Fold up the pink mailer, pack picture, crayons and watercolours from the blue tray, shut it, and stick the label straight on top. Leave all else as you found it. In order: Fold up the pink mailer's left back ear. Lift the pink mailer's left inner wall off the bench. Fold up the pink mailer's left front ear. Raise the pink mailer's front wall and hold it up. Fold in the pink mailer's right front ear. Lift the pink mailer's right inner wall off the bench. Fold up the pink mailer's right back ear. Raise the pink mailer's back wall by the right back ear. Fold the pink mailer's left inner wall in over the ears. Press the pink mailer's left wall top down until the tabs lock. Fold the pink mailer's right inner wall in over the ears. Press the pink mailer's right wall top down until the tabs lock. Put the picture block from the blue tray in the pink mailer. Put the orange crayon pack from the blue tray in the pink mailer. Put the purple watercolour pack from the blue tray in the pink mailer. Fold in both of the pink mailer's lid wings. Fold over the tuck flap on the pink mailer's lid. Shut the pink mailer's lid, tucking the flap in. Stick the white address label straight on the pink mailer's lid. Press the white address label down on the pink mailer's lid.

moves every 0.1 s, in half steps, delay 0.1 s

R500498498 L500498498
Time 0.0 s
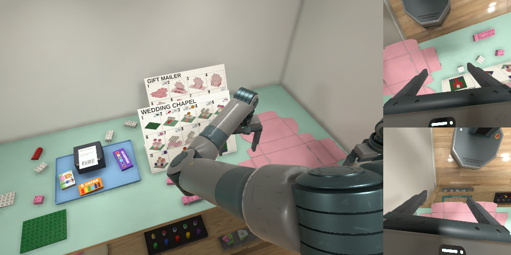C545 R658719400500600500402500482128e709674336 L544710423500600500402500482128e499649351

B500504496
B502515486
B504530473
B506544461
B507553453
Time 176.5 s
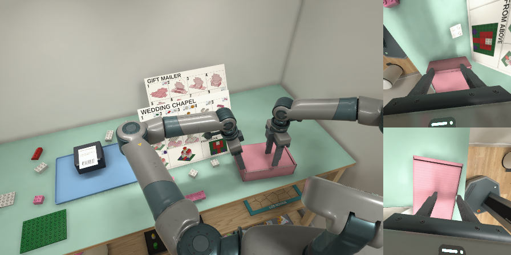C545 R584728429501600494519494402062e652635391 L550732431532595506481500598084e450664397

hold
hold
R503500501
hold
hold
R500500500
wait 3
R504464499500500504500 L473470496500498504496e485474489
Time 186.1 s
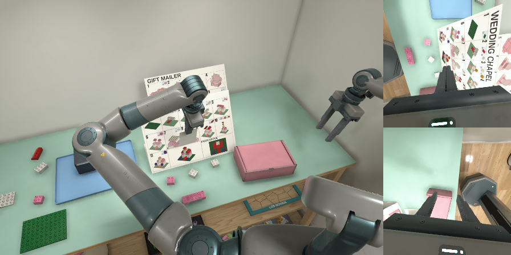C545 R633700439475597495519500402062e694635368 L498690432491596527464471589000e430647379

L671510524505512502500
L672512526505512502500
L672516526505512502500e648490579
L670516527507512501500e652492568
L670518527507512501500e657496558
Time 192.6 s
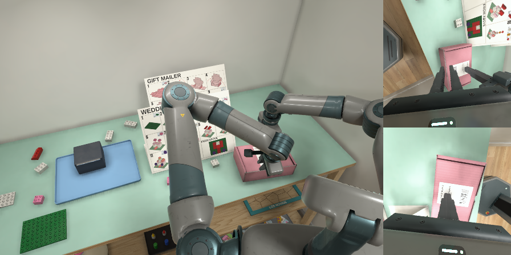C545 R577729443500600500520500402000e644639394 L565715410505592539480463591016e483632405

R505522481 L397458518452506472500
R503518492 L396458525461504477500
R501514497 L397456528472504485500
R501508497 L396454531486502493500
R501504497 L400456530
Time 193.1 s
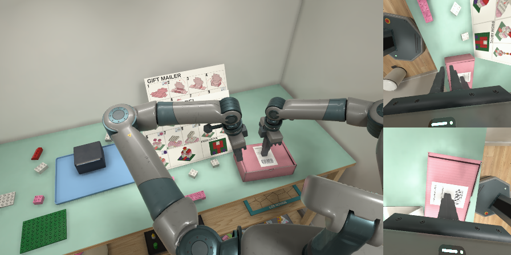C545 R578733438500600500519500402000e646639394 L542706414524597507480497598016e444643390

R502494495 L429468522
R503482490 L463484510500500500500
R506476476
R508476462
R510490451e520482490
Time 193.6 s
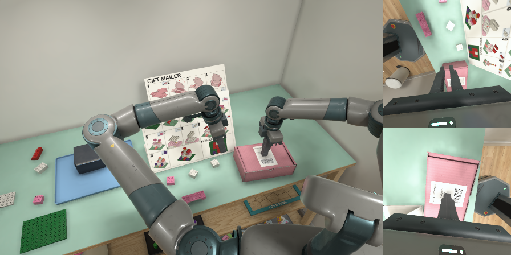C545 R578731437500600500520500402000e647638393 L529700418526596505481500598016e434645382

R510506451 Le503496501
R507518465
R507522480
R503518492
R503514497
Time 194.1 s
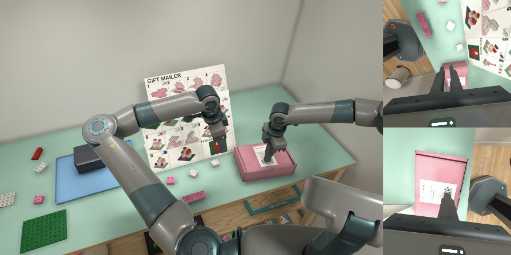C545 R580732429500600500520500402000e651635392 L529700418526596505481500598016e434644382

hold
R501502497
R501486497
R501468497
R501466497
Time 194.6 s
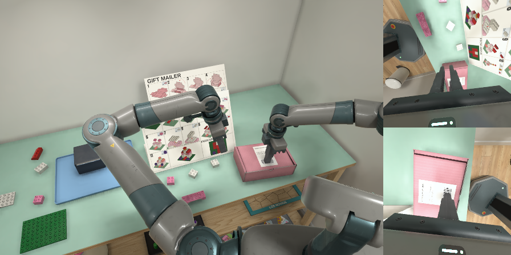C545 R580733429500600500520500402000e651636392 L529700418526596505481500598016e434644382

hold
hold
L501498497
R502498499
hold
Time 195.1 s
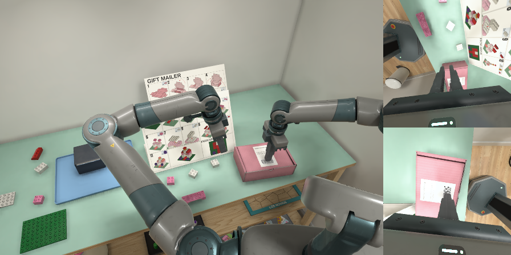C545 R580729429500600500520500402000e652634391 L529700418526596505481500598016e434644382

R506474498499500503540 L501498497500500500540
R510434498499500507540e522472485 L501498497500500500540
R531406503498502512540e549462472 L501498497500500500540
R561406506497500514540e574470464 L503498497500500500540
R591424513497500514540e596490459 L503498497501500502540
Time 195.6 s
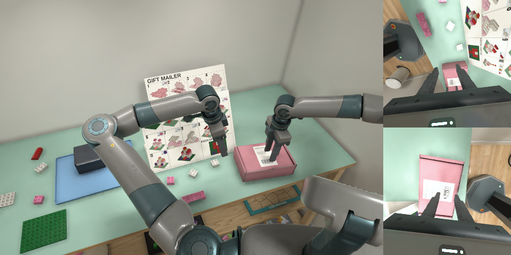C545 R582721429497600499519500402045e655630389 L528700418526596505481500598060e433644382

R613444517497500514540e603506456 L504498499501500502536
R620456521497500514540e602514455
R622462520497500514514e596520455 L501498497500500500500
R621464518497500514500e589520453
R621464518497500514500e581522455
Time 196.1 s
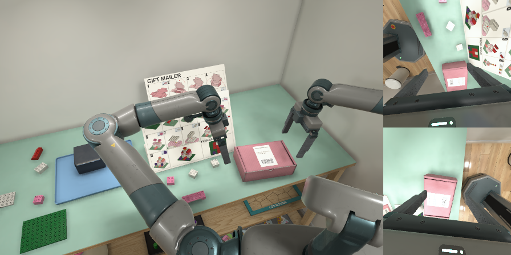C545 R604708433486599497519500402127e677629379 L529700418525597505481500598128e434644382

R622464520497500514500e573524456
R622464520497502514500e563524459
R601470515498502512500e545520471
R561482508
hold
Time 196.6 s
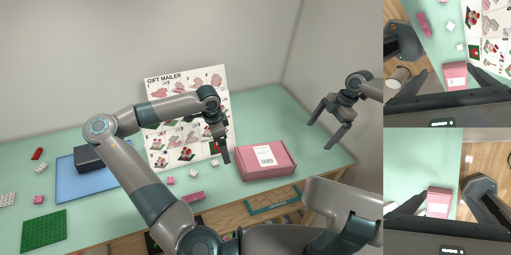C545 R629701438475597495519500402127e693634369 L529700418526597505481500598128e434644382

R504496499
hold
hold
hold
hold
hold
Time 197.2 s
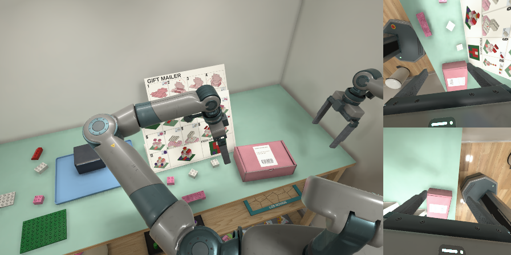C545 R633700438475597495519500402127e694634368 L529700418526597505481500598128e434644382

R497498497
hold
hold
hold
hold
hold
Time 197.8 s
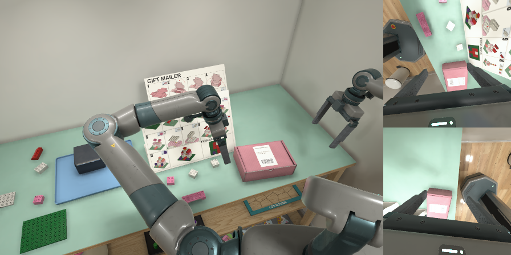C545 R632700438475597496519500402127e694634368 L529700418526597505481500598128e434644382

hold
hold
hold
hold
hold
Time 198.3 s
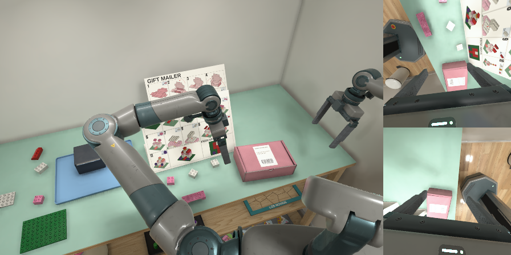C545 R632700438475597495519500402127e694634368 L529700418526597505481500598128e434644382

done
